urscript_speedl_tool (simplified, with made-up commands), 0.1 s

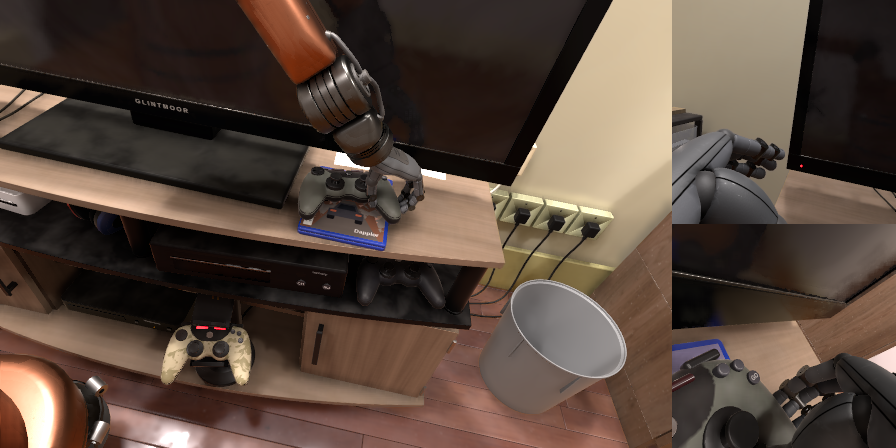R 132 379 471, 5 100 4, 98 -5 20, 34, tips 13 13 105, 18 61 105, 3 60 105, -10 56 102. L -844 250 439, 74 44 51, 44 26 -86, 81, tips 13 10 103, 18 -89 104, 3 -89 105, -11 -90 102. Camera 934, 8 68 73, 99 -12 0

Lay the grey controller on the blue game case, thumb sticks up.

right: speedl(in_tool([0.000, 0.000, 0.000, 0.00, 0.00, 0.00]), a=5)
right: rq_move(104)
right: set_thumb([0.000, -0.039, -0.001])
right: set_index([0.000, 0.052, 0.000])
right: set_middle([0.000, 0.060, -0.002])
right: set_ring([0.000, 0.062, 0.000])
left: speedl(in_tool([0.000, 0.000, 0.000, 0.00, 0.00, 0.00]), a=5)
left: rq_move(0)
left: set_thumb([0.000, 0.000, 0.000])
left: set_index([0.000, 0.000, 0.000])
left: set_middle([0.000, 0.000, 0.000])
left: set_ring([0.000, 0.000, 0.000])
